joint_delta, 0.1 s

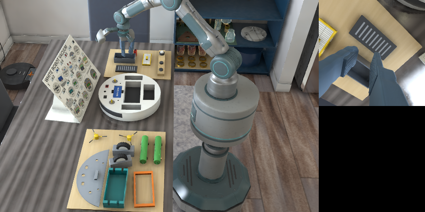R joints 32 46 83 0 52 35, 553 -340 867, 0 1 -100, 92 38 1, 27. Torso joints 129. Base. Camera 337 1475 2103, 0 -74 -67, -100 -2 2

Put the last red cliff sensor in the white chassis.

R554530446492521615500
